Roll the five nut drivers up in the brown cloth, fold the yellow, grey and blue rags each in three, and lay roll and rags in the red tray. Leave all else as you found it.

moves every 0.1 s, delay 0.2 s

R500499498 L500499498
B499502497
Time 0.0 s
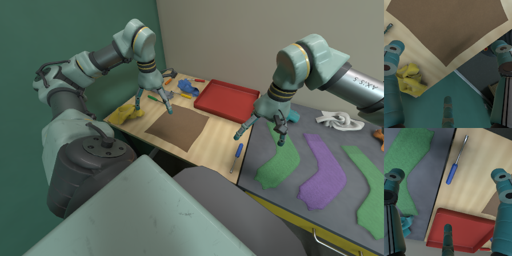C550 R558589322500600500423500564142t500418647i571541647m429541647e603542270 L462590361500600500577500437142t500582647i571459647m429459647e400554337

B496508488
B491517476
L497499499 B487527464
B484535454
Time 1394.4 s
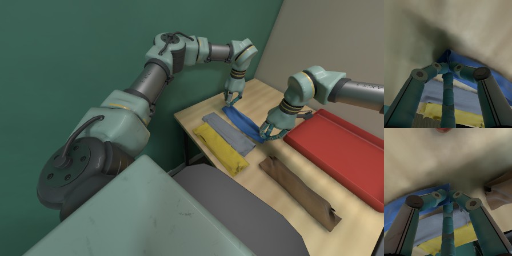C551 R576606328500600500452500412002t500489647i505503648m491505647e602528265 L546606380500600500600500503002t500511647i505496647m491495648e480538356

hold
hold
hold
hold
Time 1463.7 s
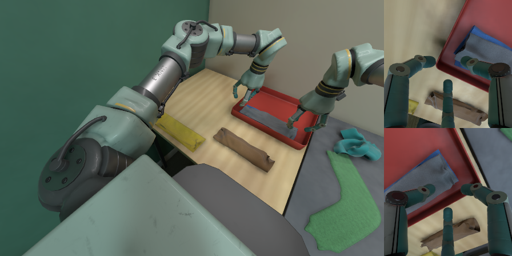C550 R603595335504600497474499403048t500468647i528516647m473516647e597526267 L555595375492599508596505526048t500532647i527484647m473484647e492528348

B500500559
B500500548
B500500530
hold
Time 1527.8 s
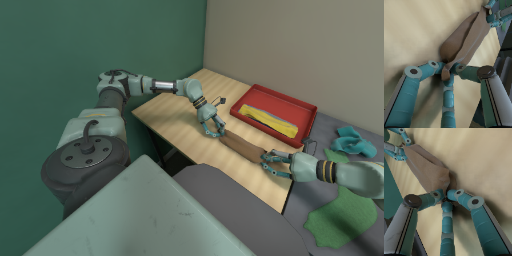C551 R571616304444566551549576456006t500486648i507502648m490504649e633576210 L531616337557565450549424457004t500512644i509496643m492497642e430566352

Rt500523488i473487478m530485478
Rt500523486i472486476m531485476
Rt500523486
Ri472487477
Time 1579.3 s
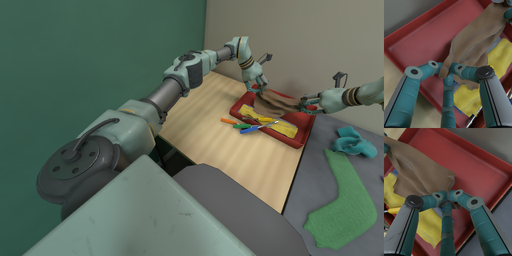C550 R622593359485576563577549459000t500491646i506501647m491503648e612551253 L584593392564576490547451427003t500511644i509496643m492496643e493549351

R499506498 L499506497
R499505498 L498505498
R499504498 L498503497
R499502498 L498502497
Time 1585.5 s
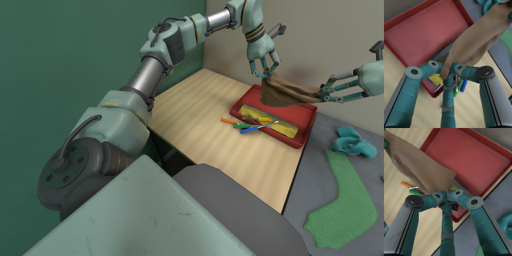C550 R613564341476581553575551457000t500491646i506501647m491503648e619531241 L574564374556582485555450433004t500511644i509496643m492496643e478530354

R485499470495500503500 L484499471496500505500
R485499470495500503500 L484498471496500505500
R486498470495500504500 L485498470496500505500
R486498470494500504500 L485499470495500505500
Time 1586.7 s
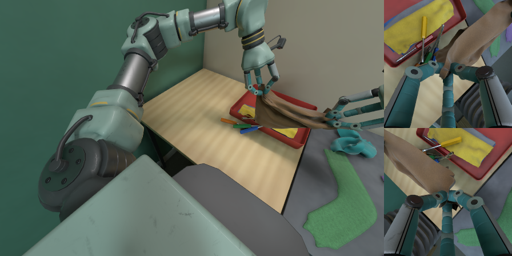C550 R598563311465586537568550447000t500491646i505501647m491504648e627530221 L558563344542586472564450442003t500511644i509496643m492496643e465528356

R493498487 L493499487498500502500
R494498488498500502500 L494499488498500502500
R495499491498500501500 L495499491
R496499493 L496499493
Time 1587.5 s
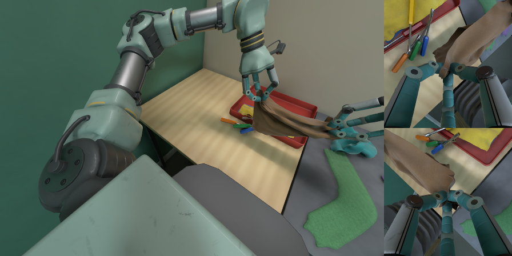C550 R594563303462587532566550444000t500491646i505501647m491504648e628530217 L554563336538587468566450444003t500511644i509496643m492496643e462526356

hold
L499499500
R500499500 L499499501
hold
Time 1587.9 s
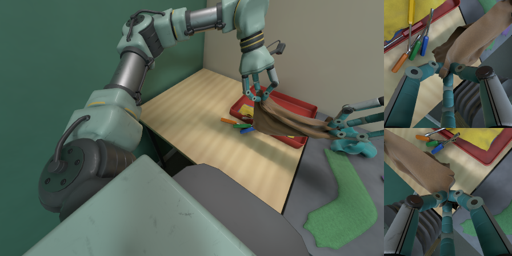C550 R594563303462587532566550444000t500491646i505501647m491504648e628530217 L554563336538587468566450444003t500511644i509496643m492496643e462527356

hold
hold
hold
hold
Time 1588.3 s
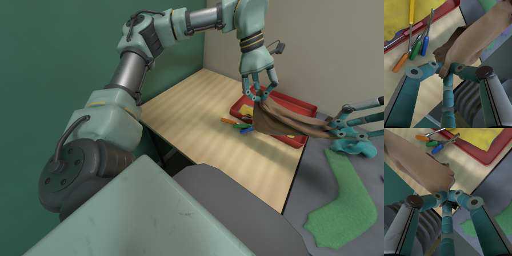C550 R594563303462587532566550444000t500491646i505501647m491504648e628530217 L554563337538587468566450444003t500511644i509496643m493496643e462527356

hold
hold
hold
hold
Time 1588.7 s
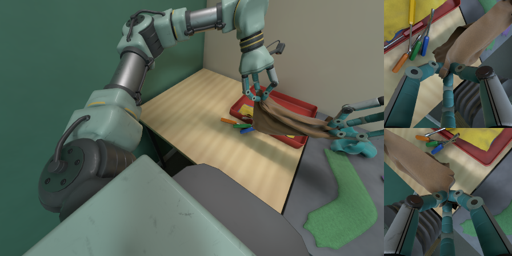C550 R594563303462587532566550444000t500491646i505501647m491504648e628530217 L554563337538587468566450444003t500511644i509496643m493496643e462527356

hold
hold
R498501498 L499501498
R498504497 L498503498
R497507496 L497506497
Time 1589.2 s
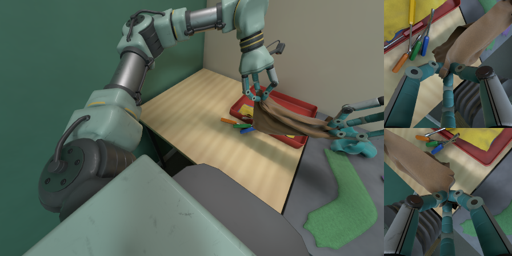C550 R594563303462587532566550444000t500491646i505501647m491504648e628530217 L554563337538587468566450444003t500511644i509496643m493496643e462527356

R497509496 L496509497
R495511496499500500500 L495512496500500501500
R495514495 L495514495
R494517494499500499500 L494516494501500501500
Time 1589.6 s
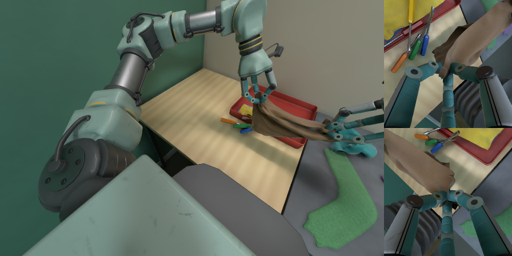C550 R593566302462587532566550445000t500491646i505501647m491504648e628531216 L553566336538587468566450444003t500511644i509496643m493496643e461528356

R494519493 L494519493
R493521493 L493521492501500501500
R492523493499500499500 L492522492
R491524492 L492523493501500501500
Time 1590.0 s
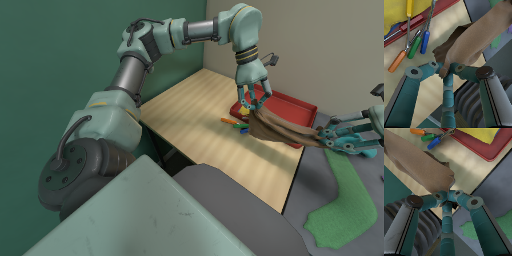C550 R591572301462587531567549444000t500491646i505501647m491504648e629534215 L552572335537587468567451444003t500511644i509496643m493496643e460531357

R491524492 L492523492
R492522492499500499500 L492523492501500501500
R492521492 L492521491501500501500
R492519491499500498500 L492519492501500501500
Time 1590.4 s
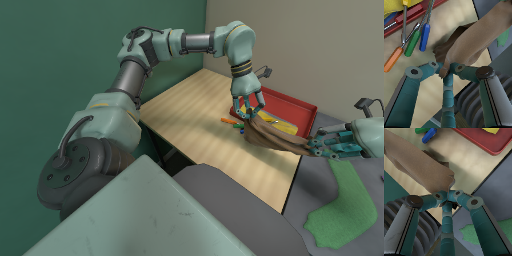C550 R588581298463588531567548444000t500491646i505501647m491504648e630539214 L549581332536588469567452443003t500511644i509496643m493496643e458535358

R492519491 L491518491501500501500
R492517491499500498500 L491518491501500502500
R492517491 L492518490
R492517490498500498500 L492517490502500502500
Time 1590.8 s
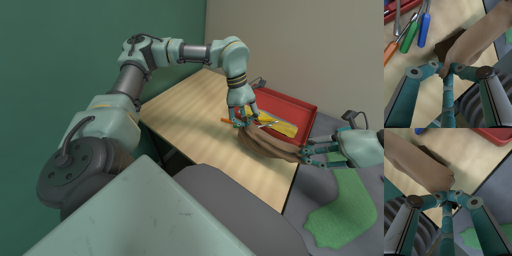C550 R586588296465589529568546443000t500491646i505501647m491504648e631543212 L546588329535589470568454443003t500511644i509496643m493496643e456539358

R491518490 L492517491
R491517490499500498500 L491517490502500502500
R491517490499500498500 L490517490
R491515490 L491515490501500501500
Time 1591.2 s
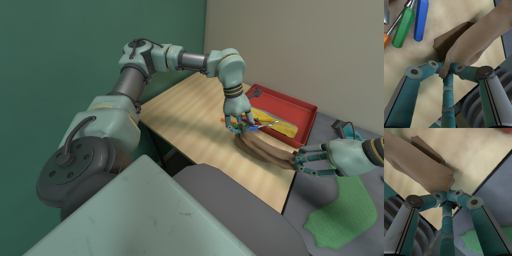C550 R583595293466590528569544442000t500491646i505501647m491504648e631546212 L544595326533590472569456442003t500511644i509496643m493496643e455542358

R491514490499500499500 L491514490501500501500
R491513489 L491513490
R492511489499500499500 L491511490
R492510489 L491510490e497503500
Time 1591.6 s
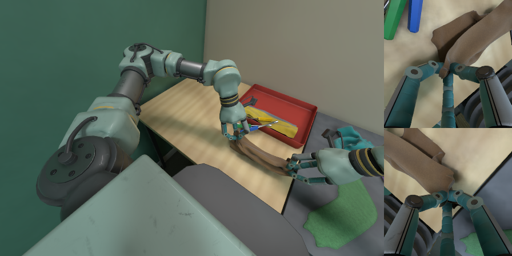C550 R580601289468591527570542442000t500491646i505501647m491504648e631549211 L540601323532591473569458441003t500511644i509496643m493496643e454544359

R491509489 L491509490
R491509489 L490509489
R491508489 L490508489
R491508489 L490508489
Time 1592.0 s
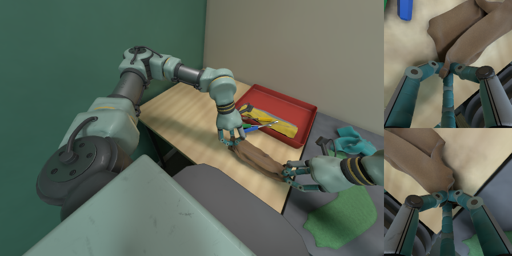C550 R577606286469591526570541441000t500491646i505501647m491503648e631551210 L537606320531591473570459441003t500511644i509496643m493496643e453546359

R491508489 L491507490
R492507490 L492507491
R494506491 L493506492
R495504493 L494504494
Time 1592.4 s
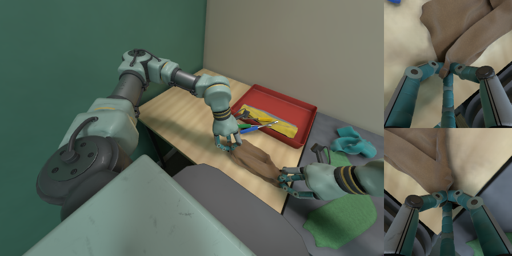C550 R574610282469591526570541441000t500491646i505501647m491503648e631553208 L534609316531591473570459441003t500511644i509496643m493496643e451548359

R496503495e500500500 L495503495
R497501497e500498501 Lm519511486
hold
hold
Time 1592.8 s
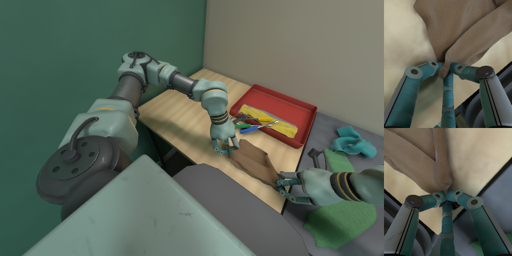C550 R572612280469591526570541441000t500491646i505501647m491503648e631554207 L532611314531591473570459441004t500511644i509496643m493496643e450550359

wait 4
R499499499t500519488 L499499500m519510487
R498500499t500511493i482492486m521490484 Lt500492495i487506492m511506492
Rt500493499i503504497m500502495 L499500500t500507500i504497500m495496500
Rt500479501i520514500m483511498 Lt500520502i518489503m481489503
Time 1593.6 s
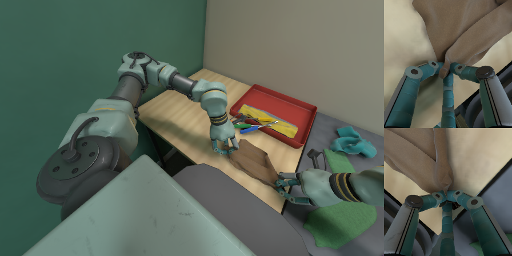C550 R572612280469591526570541441000t500491646i505501647m491503648e631554207 L532612314531591473570459441004t500511644i509496643m492496643e450550358

R499500500t500476501i523516500m479514499 L499500499t500522503i521487504m478487504
Rt500481501i522514501m480513501 L500500498i518489503
R498499501t500492501i511506501m490506501 Lt500506501i508495501m492495502
Rt500499501 L501499498t500501500m498498500
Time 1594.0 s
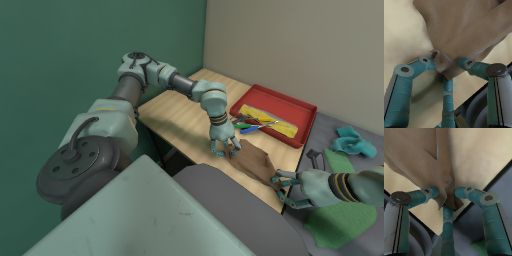C550 R571612280469591526570541441039t500470646i522513646m477513646e631554208 L532612314531591473570459441041t500530646i524486646m476486646e450550358

R498499501 L501499498
R498499501t500501500i502501501 L502499498
Rm499501501 Li502499501m498499501
R498499501 L501498498
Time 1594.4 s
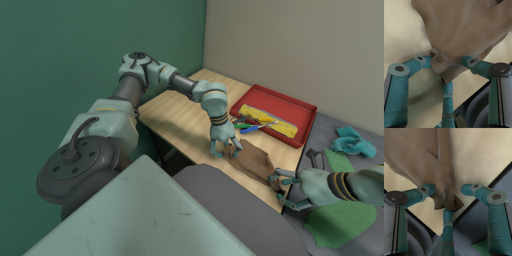C550 R571612280469591526570541441049t500467647i528516646m471516646e631554209 L532612313531591473570459441049t500533647i528484646m472484646e451550359

R498499500 L501498498
R497499501
L501498498
R497498501 L501498498
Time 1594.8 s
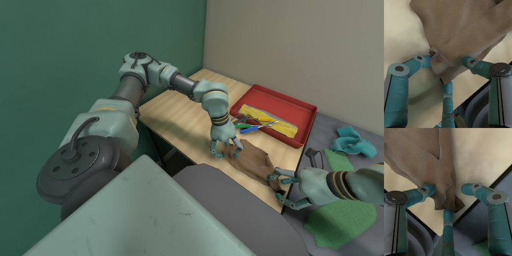C550 R571612280469591526570541441050t500467647i529517647m471517647e631554209 L533612313531591473570459441051t500533647i529483647m471483647e451550359

L501498498
R498498501 L501498498i500500499m501501500
R498498500i499500500 L501498498
R498498500m501499500 L501498498i499500500
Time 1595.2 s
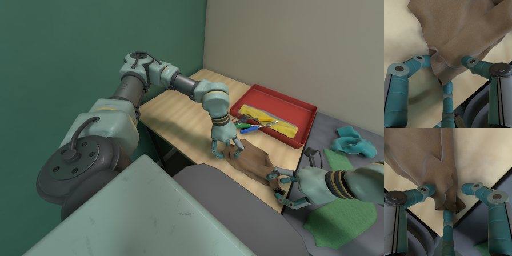C550 R570612281469591526570541441051t500467647i530517647m471517647e631554210 L533612312531591473570459441052t500533647i529483647m471483647e452550359

hold
hold
R499499500
hold
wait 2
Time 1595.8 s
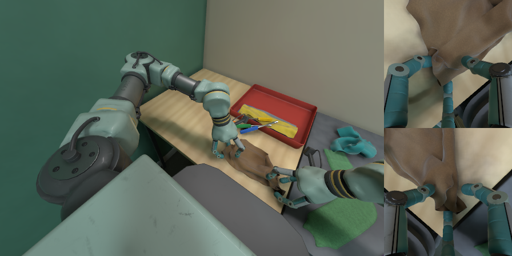C550 R570611281469591526570541441050t500467647i529517647m472516647e631554211 L534611312531591473570459441050t500533647i529483647m472484647e453550359

R500496498 L499496499
R501492498 L498492500
R502489497 L497489501
R501488498 L497489501501500501500
R501489498 L497489501
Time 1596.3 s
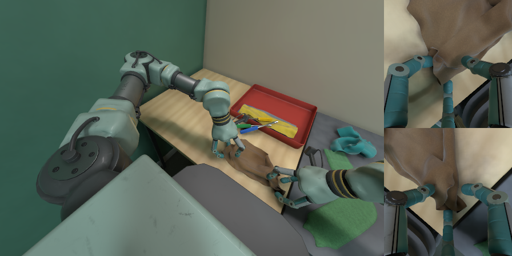C550 R570610281469591526570541441050t500467647i529517647m472516647e631553210 L533610312531591473570459441050t500533647i528483647m472484647e452549359

R501489498499500499500 L498489501501500501500
R503488498498500498500 L498487503502500502500
R503486499497500496500 L497486504503500503500
R503485500496500495500 L498485505504500504500
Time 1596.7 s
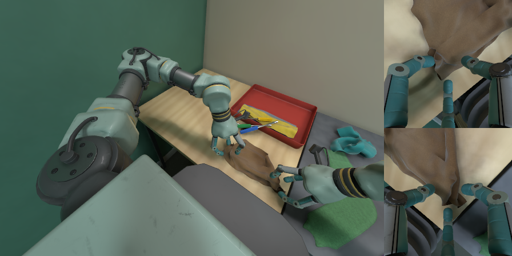C550 R571606280469592526570540441050t500467647i529517647m472516647e631551210 L533606313530592474570460441050t500533647i528483647m472484647e452547359

R503485501496500495500 L498485505504500505500
R504485501495500494500 L498485505505500506500
R504485501495500494500 L498486505505500506500
R503486501496500494500 L498486505505500506500
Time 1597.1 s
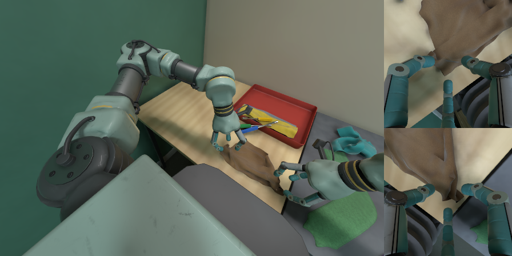C550 R572602281474594521572533439050t500467647i529517647m472516647e631546213 L532601315526594479572467439050t500533647i528483647m472484647e453542358

R502488500496500496500 L498488504504500505500
R501492500498500497500
L499496500
hold
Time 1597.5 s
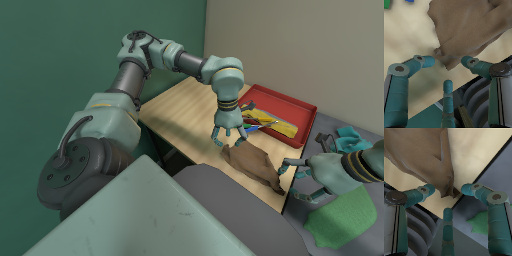C550 R574597281480597516574525438050t500467647i529517647m472516647e630540217 L531597317519597484574475438050t500533647i528483647m472484647e457536358

hold
R499500500499498499500t500505500i495497500m505497500 L500500500501502500500t500495500i495503500m505503500
R499502502499497498500 L501502500502504501500
R498503504499494497500t500503500i498498500m502499500 L502505500503507502500t500495500
R498505506499493497500t500506498i493495497m508496497 L503506501503508502500t500495498i493504497m507504497
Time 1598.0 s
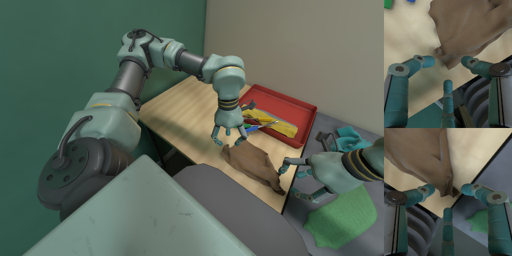C550 R574597281482597516575524438048t500468647i528517647m472516647e629539218 L531597318518597484574476437049t500532647i528483647m472484647e458535358

R498506507498491496500t500502500i499499500m501500500 L504508501504510502500t500498500i499501500m501500500
R498507508498490495500t500501500 L505509502505511503500
R497507508498489494500m498501501 L505510501505512503500t500501501
R497507509498489494500 L505510501505512503500
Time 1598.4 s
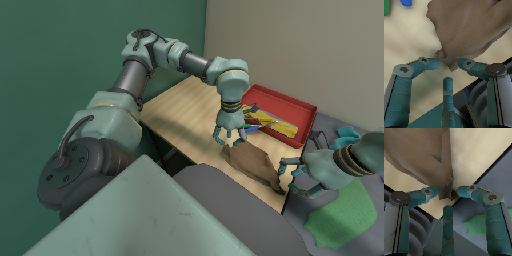C550 R573599283484598512580520444034t500474646i522512646m479512646e628538222 L532599318515598486568480430034t500526646i521487646m479488646e461535358

R497507509498489494500 L505509501505512503500m499500500
R497507509498489495500 L504510502506512503500
R497507507498490496500 L504509501505511502500
R498507505499492496500 L503510501504509502500
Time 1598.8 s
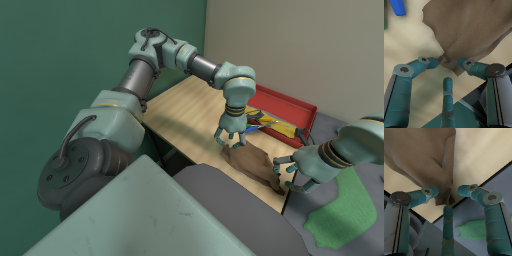C550 R573602286490599508589512455037t500473646i523513647m477513647e625536230 L534604319509599491557487419037t500527647i523487647m477486647e467534357

R498507503499495497500 L502509500502506501500
R498508502500497498500 L501509500501503501500
R499508500 L500509499
R499508499 L500509499
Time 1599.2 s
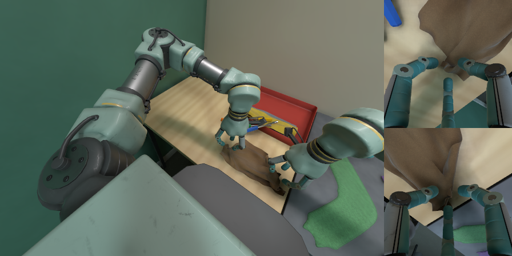C550 R572605289494600505593507465037t500473646i524513647m477513647e623536235 L535607320505600495547493412038t500527647i523487647m476487647e472534356

R500507499 L499509499
R500506499 L499507499
R500504499 L499506499
R499503499 L499504499
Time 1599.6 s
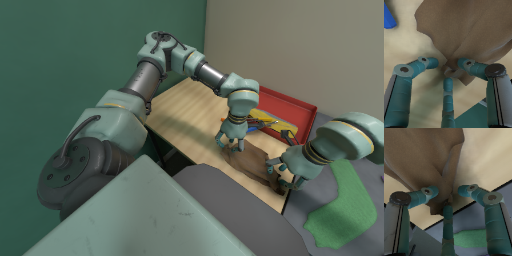C550 R572608289495600504594507466037t500473646i524513647m477513647e623538236 L535611320505600495547493412038t500527647i523487647m476487647e473536356

hold
L500500499
hold
hold
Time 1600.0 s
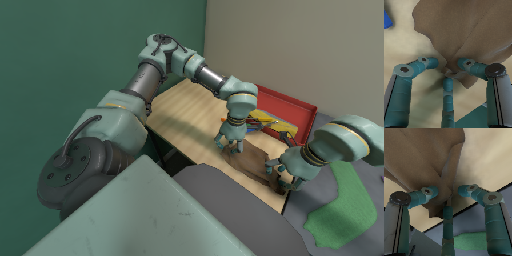C550 R572610289495600505594507466037t500473646i524513647m477513647e623539236 L535613320505600495547493412038t500527647i523487647m476487647e473537357

hold
Rt500504500i496498500m504498500 Lt500496500i496503500m504502500
Ri495497500m505497500 Lt500495500i495503500m505503500
Rt500505500 Lt500495500
Rt500505500i495497500m505497500 Lt500495500i495503500m505503500
Ri495497500m505497500 Lt500495500i495503500m505503500
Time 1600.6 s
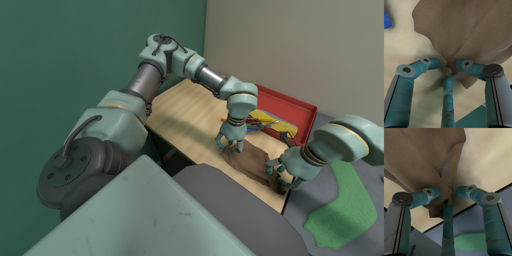C550 R572610289495600505594507466030t500477646i520512647m480512647e623539236 L535613320505600495547493412030t500523647i520489647m480488647e473537357

Rt500505500i495497500m505497500 Lt500495500i495503500m505503500
Rt500505500i495497499m505497499 Lt500495500i495503500m505503500
Ri495497499m505497499 Lt500495500i495503500m505503500
Rt500505500i495497500m505497500 Lt500495500i495503500m505503500
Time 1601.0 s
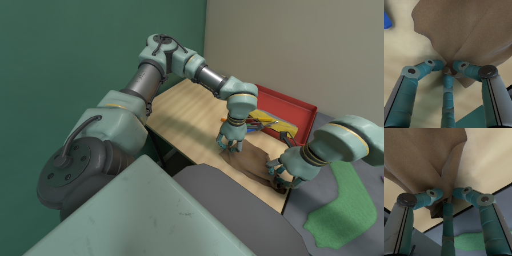C550 R572610289495600505594507466018t500482646i515508647m486509647e623539236 L535613320505600495547493412018t500517647i514492647m485491647e473537357

Rt500505500i496498500 Lt500495500i494503499m506503499
Rt500505500i496498500m504498500 Lt500494500i494503499m506503499
Rt500505500i495497500m505497500 Lt500494499i494504499m506504499
Rt500505500m505497500 Lt500494499i494503499m506504499
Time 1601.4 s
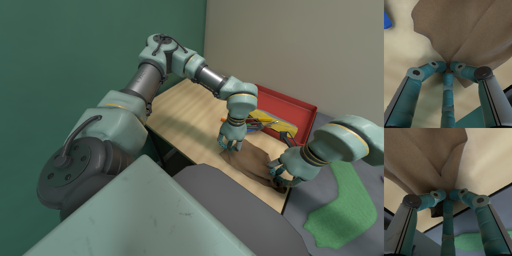C550 R572610289495600505594507466007t500488647i510506647m490506647e623539236 L535613320505600495547493412008t500512647i510495647m490494647e473537357

Rt500505500i495497500m505497500 Lt500493499i493503499m502502499
Rt500506500i494497499m507496499 Li492504498m502501498
Rt500506499i493496498m508496498 Lt500495498i492504496m508504496
Rt500507499i496498498 Lt500491495i486508492m516509492
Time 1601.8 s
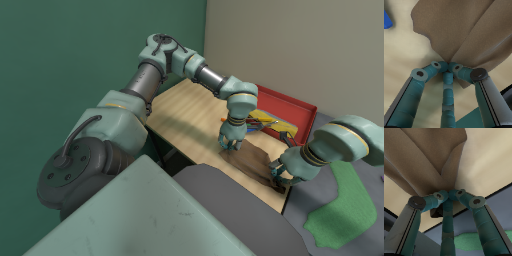C550 R572610289495600505594507466001t500492647i508504648m492504649e623539236 L535613320505600495547493412003t500508648i508496649m490494649e473537357

Rt500508496i488494494m512494493 Lt500486491i481511486m523512487
Rt500512493i481490489m518490488 Lt500485491i480512485m524513486
Rt500516490i476487484m523487484
hold
hold
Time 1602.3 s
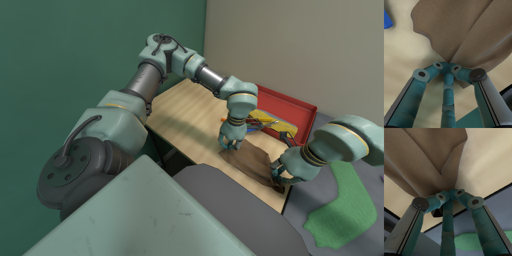C550 R572610289495600505594507466000t500495648i508504649m494503649e623539236 L535613320505600495547493412000t500506647i506499648m490496648e473537357

hold
Ri476487484
hold
hold
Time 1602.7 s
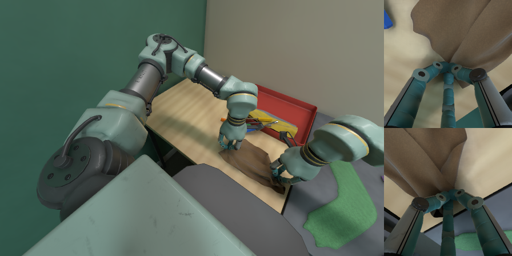C550 R572610289495600505594507466000t500496647i508504649m494504649e623539236 L535613320505600495547493412000t500507647i507498648m490496648e473537357

hold
hold
hold
hold
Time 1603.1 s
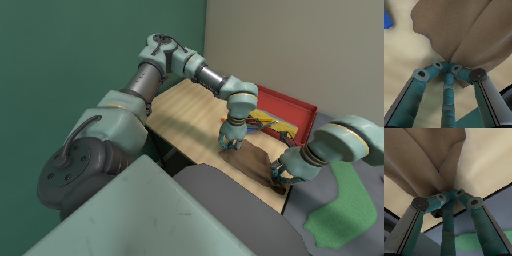C550 R572610289495600505594507466000t500496647i508504650m494504649e623539236 L535613320505600495547493412000t500507647i507498648m490496648e473537357

hold
hold
hold
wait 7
R499498499 L499498499
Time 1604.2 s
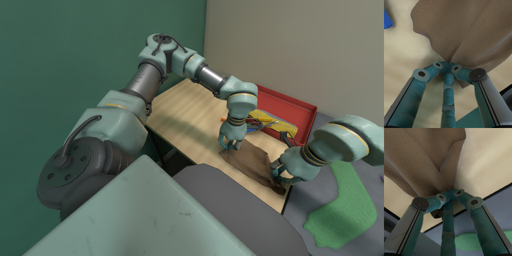C550 R572610289495600505594507466000t500496647i508503650m494504649e623539236 L535613320505600495547493412000t500507647i507498648m490496648e473537357

R499496499 L499496498
R499493498 L499492498
R498492498 L499490497
R498491498 L499488497
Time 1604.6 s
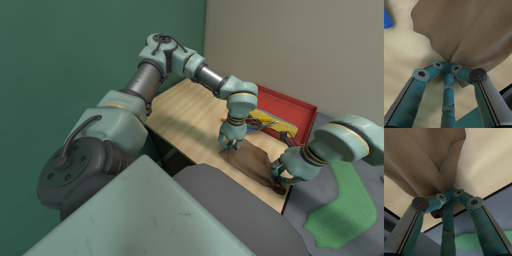C550 R572610289495600505594507466000t500496647i508503650m494504649e623539236 L535613320505600495547493412000t500507647i507499648m490496648e473537357

R498491498 L499488497
R498490498 L499488497
R499491498 L499488497
R499491498 L499489497
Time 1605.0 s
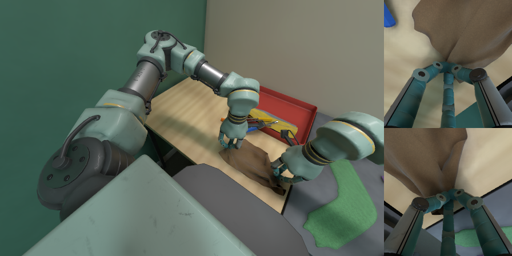C550 R571607288495600505594507466000t500496647i509503650m494505649e623537236 L535609319505600495547493412000t500507647i507499648m490496648e473535356

R498491498 L499488498
R498491498 L499489498
R498492498 L499490498
R499493498 L499492497
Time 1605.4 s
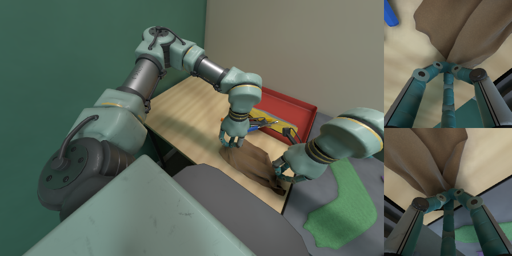C550 R571604288495600505594507466000t500496647i509502650m494505649e623535236 L535605318505600495547493412000t500507647i507499648m490496648e472532356

R499495498 L499493498
hold
R499498499
hold
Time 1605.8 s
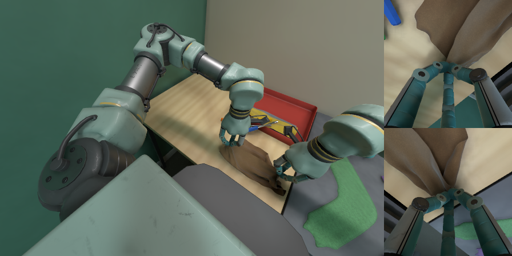C550 R571602288495600505594507466000t500497647i509502650m494505649e623533235 L535603318505600495547493412000t500507647i507499648m490496648e472531356

hold
hold
hold
hold
hold
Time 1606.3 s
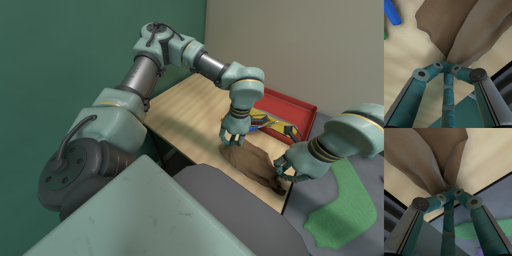C550 R571602288495600505594507466000t500497647i509502650m495505649e623533235 L535602318505600495547493412000t500507647i507499648m490496648e472530356

hold
hold
hold
hold
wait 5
